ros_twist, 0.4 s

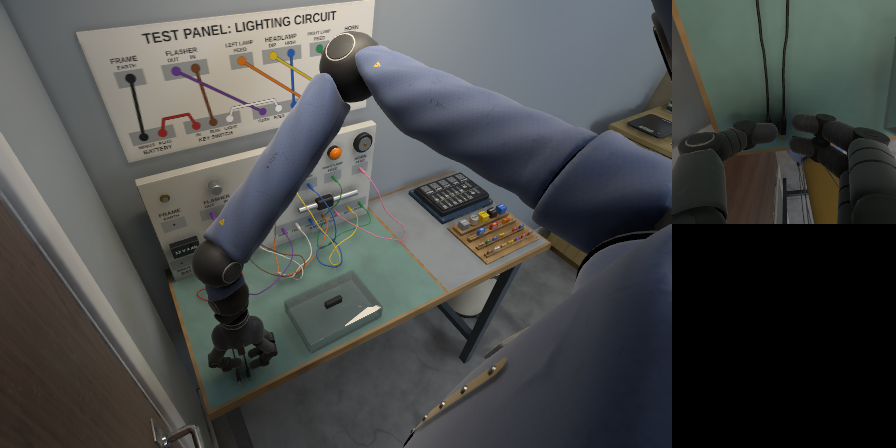R 585 122 36, 0 1 -100, -34 -94 -1, 15, tips 0 -19 159, 15 18 160, -15 18 160. Base. Camera 110 247 912, 57 -47 -68, -62 -79 3

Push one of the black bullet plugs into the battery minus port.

twist: {linear: {x: -0.002, y: -0.001, z: -0.024}, angular: {x: 0.00, y: -0.01, z: 0.07}}
gripper: {position: 0.015}
thumb: {thumb_x: 0.000, thumb_y: 0.000, thumb_z: 0.000}
index: {index_x: 0.000, index_y: 0.000, index_z: 0.000}
middle: {middle_x: 0.000, middle_y: 0.000, middle_z: 0.000}
cmd_vel: {linear: {x: 0.000, y: 0.000}, angular: {z: 0.000}}
